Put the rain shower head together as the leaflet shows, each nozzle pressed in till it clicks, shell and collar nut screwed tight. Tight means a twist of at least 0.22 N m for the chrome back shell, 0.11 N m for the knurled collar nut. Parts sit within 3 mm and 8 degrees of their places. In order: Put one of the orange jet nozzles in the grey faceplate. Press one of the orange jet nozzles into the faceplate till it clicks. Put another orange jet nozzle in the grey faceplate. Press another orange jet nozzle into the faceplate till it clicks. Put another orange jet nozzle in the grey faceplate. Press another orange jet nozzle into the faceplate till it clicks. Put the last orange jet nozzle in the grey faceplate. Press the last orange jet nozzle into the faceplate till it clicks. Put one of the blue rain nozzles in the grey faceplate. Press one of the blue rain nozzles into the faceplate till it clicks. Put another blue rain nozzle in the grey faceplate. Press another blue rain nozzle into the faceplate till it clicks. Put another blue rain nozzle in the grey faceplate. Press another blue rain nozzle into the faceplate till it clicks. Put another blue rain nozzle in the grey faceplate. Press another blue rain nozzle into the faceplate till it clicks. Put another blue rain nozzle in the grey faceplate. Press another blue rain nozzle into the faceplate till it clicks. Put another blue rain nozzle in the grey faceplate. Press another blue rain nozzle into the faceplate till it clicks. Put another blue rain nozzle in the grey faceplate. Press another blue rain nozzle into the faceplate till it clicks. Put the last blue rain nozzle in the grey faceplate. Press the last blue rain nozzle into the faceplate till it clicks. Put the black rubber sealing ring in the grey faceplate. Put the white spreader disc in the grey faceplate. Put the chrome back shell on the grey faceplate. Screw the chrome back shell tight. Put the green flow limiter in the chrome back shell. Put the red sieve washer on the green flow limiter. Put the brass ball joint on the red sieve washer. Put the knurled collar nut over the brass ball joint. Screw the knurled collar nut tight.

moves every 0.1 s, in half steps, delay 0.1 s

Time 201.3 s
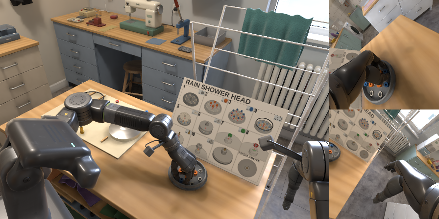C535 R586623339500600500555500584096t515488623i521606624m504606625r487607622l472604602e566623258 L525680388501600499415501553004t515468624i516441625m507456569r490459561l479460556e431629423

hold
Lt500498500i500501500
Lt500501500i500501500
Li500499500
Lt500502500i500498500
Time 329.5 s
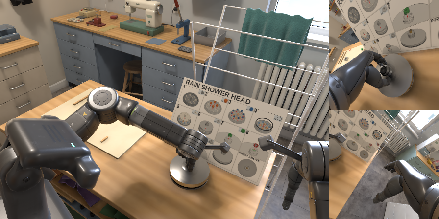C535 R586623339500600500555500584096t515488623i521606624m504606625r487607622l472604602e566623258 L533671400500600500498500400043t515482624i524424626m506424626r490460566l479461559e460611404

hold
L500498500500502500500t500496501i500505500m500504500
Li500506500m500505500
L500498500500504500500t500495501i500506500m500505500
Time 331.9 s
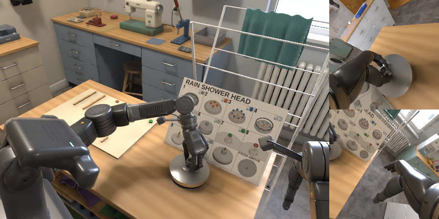C535 R586623339500600500555500584096t515488623i521606624m504606625r487607622l472604602e566623258 L534671400501600501469499595029t516476625i524432626m506433625r490459557l478459551e455635413

L496502499501528502500r499498499
hold
hold
hold
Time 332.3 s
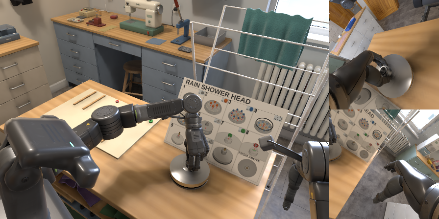C535 R586623339500600500555500584096t515488623i521606624m504606625r487607622l472604602e566623258 L534671400501600501481499598029t516476625i524433626m506433625r489457556l478458551e458633410

L496500499t500489498i499506499m500504499
L496500499500498500500t500497500i500501500m500501500
L496498499500494500500t500501500i500499500m500499500
L496498501500490500500t500501500i500498500m500498500
L496498501500480500500t500501500i500498500m500498500
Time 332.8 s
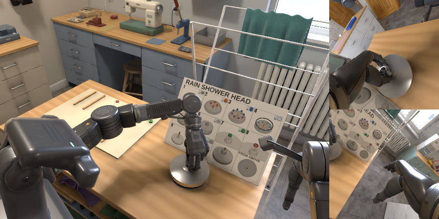C535 R586623339500600500555500584096t515488623i521606624m504606625r487607622l472604602e566623258 L534671400501600501476499597033t515479625i524431626m506431625r489457556l478458551e457633411

L496498499500464500500t500502500i500497500m500497500
L496498501500434500500t500506500i500493500m500494500r500501502l500501501
L498498501500408500500t500504499r501504504l501503503e419494543
L496498501499400498500t500502499m500496500r500501505l501502505
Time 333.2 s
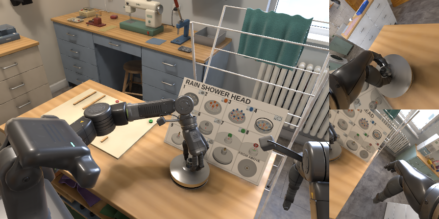C535 R586623339500600500555500584096t515488623i521606624m504606625r487607622l472604602e566623258 L534671400499600502431498573043t515483624i524424626m506425625r490460559l478461553e445633418

L497496497499402496500r500501503e433464527
L499496498499408496500r500499505l500500502
L499496498499412498500i499500499l500500502e468446504
L498500500498414500500
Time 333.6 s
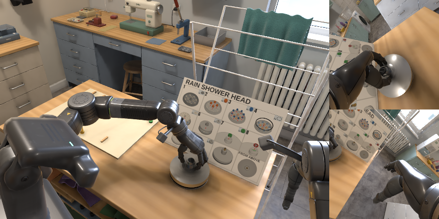C535 R586623339500600500555500584096t515488623i521606624m504606625r487607622l472604602e566623258 L534671400500600501403499523044t515483624i524424626m506424625r490459563l478461556e434625422

L498496500499414498500r500500502e503442488
L499498498499414498500l501500502
L498496500500406500500e535454476
L498498500500398500500r500501501
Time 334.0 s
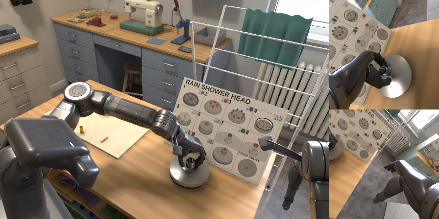C535 R586623339500600500555500584096t515488623i521606624m504606625r487607622l472604602e566623258 L533671400500600500408500461044t515483624i523424625m506424625r490459565l479461558e437614418

L498496500500392500500l500500501e570468458
L498498500500390498500
L500496500500388498500e586484443
L498500500500388500500
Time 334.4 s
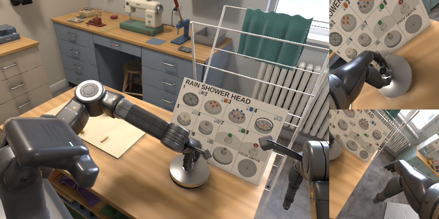C535 R586623339500600500555500584096t515488623i521606624m504606625r487607622l472604602e566623258 L534671400501600500461500408044t515483624i523424625m506424625r490460566l479461559e452609409

L498498500500416502500
L497498497500458502500
L494498499
hold
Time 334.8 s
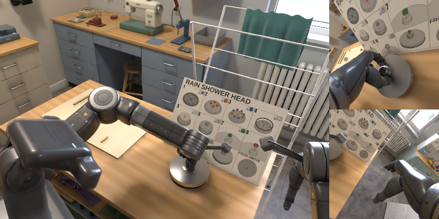C535 R586623339500600500555500584096t515488623i521606624m504606625r487607622l472604602e566623258 L534671400501600501499501400044t515483624i523424625m506424625r490460566l479461559e460610403

hold
hold
hold
L498500500
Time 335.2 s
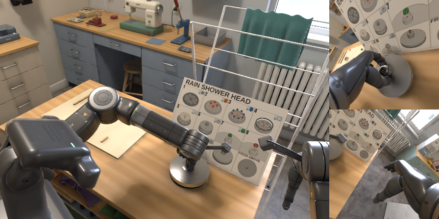C535 R586623339500600500555500584096t515488623i521606624m504606625r487607622l472604602e566623258 L534671400500600501498501400044t515483624i523424625m506424625r490460566l479461559e460610403

hold
L498498500
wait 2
L496498499500502500500t500497500i500502500m500503500
L496496501t500495500i500504500m500504500
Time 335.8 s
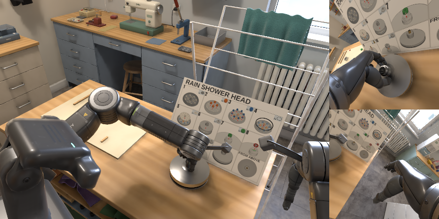C535 R586623339500600500555500584096t515488623i521606624m504606625r487607622l472604602e566623258 L534671400500600500498500400044t515483624i523424625m506424625r490460566l479461559e460610403

L496496501500504500500m500504500
L496496501500508500500t500496500i500503500m500504500
L496500501500520500500t500497500i500504500m500504500
L498502501500536500500m500505500e475492516
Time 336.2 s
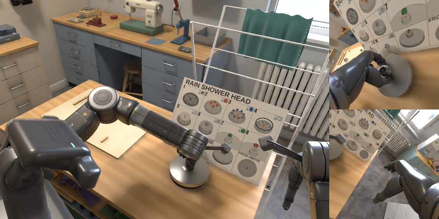C535 R586623339500600500555500584096t515488623i521606624m504606625r487607622l472604602e566623258 L534671400500600501493500400034t516477624i523428625m506429625r490460566l479461559e459610404

L498502501498562500500t499500500i500503500m500499500
L498502500498584500500t499501500i500503500
L496502499500594500500t500495499i500501500m500501499e430514548
L496500499500598500500t501489498i500503499m500505499r500500497l500499498
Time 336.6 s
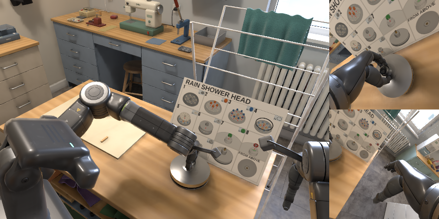C535 R586623339500600500555500584096t515488623i521606624m504606625r487607622l472604602e566623258 L534671400500600500448500414033t515478624i524430625m506430625r490460566l479461559e447610412

L497500497500600500500t501484496i499506498m500508498l501500497
L497500497500598500500t500486497i499507498r500500497l501500497e444532533
L498500500500594500500i499508499r500500497l501499498
L498500501498588500500t499487497r500500497l501500498
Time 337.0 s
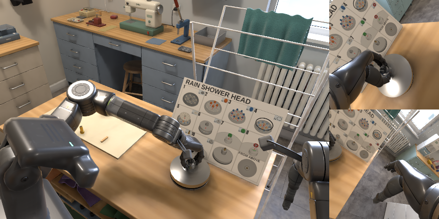C535 R586623339500600500555500584096t515488623i521606624m504606625r487607622l472604602e566623257 L534671400499600502405500468029t516475624i523430625m506432624r490460563l479461556e435616419

L498500501498586501500r500500497l500500498
L498500501500586502500r500500497l500500498
L498500501500588500500e520564503
L496500501500590500500i499507498r500499497l500499498
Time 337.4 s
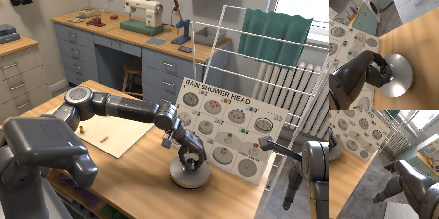C535 R586623339500600500555500584096t515488623i521606624m504606625r487607622l472604602e566623257 L534671400500600502405499530029t516476624i524431625m506432624r490460559l479460554e435626421

L496500499500592502500
L498500500501596502500
L499500498500592502500r499499499l500499499
L497500497500574500500
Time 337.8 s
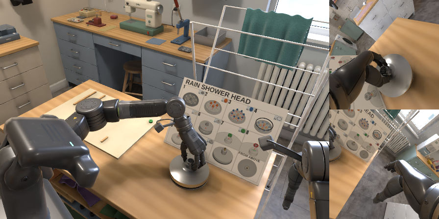C535 R586623339500600500555500584096t515488623i521606624m504606625r487607622l472604602e566623258 L534671400500600501444499583029t516476624i523431625m506432624r490459557l479459552e449633416

L496500499500550500500
L496500499502524500500m500506499r500498499
hold
hold
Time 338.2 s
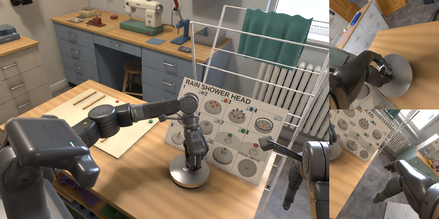C535 R586623339500600500555500584096t515488623i521606624m504606625r487607622l472604602e566623258 L534671400501600501471499596029t515476624i523431625m506432624r490458556l478458551e455634412

hold
Lt500491498i500504499m500504499
L498498500501498502500t500499500i500501500m500501500
L498498500501494502500t500501500i500499500m500499500
L496498499500490500500t500501500i500498500m500498500
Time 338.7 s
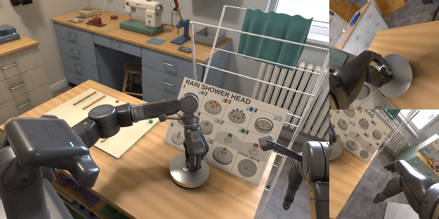C535 R586623339500600500555500584096t515488623i521606624m504606625r487607622l472604602e566623258 L534671400500600501470499595031t515477624i524431625m506432625r490457556l478458551e455633412

L496498501500480498500t500501500i500497500m500497500e476496515
L496498501500464498500t500502500i500497500m500497500
L498498501500436500500t500504500i500497500m500496500
L498498501500412500500t500503500m500496500r500500501e425488535
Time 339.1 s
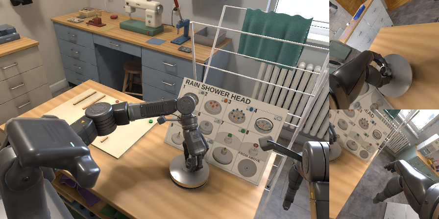C535 R586623339500600500555500584096t515488623i521606624m504606625r487607622l472604602e566623258 L534671400500600502451499587036t515479624i524428625m506429625r490457556l478458551e447633417

L496496501500404498500i500498500r500501502l500501502
L496496499499404498500
L499496498499408498500r500501502l500501504e458458510
L499498498499412498500i500499500m500499501r500503504l501501504
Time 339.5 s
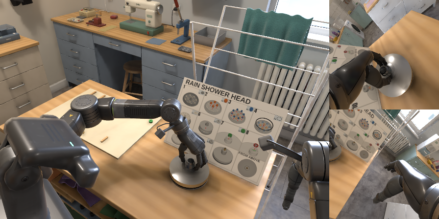C535 R586623339500600500555500584096t515488623i521606624m504606625r487607622l472604602e566623258 L533671400499600501407499537041t515481624i524425625m506425624r490458558l478459553e435626422

L499498498499414498500r500501506l500500503
L498498500499412498500r500501505l500500502e512480493
L498496500500410498500l500500502
L498498500500406500500r500500502
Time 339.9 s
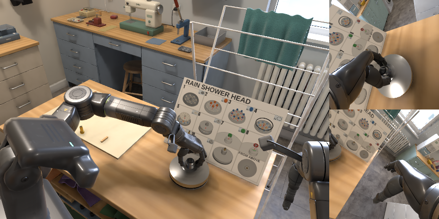C535 R586623339500600500555500584096t515488623i521606624m504606625r487607622l472604602e566623258 L533671400500600501403500476042t515482624i524425625m506424625r490460564l478460557e436620420

L500496500500398500500r500500502
L500496500500394500500l501500501e574474459
L498496500500394500500
L496498499500394500500l500501501e582480444
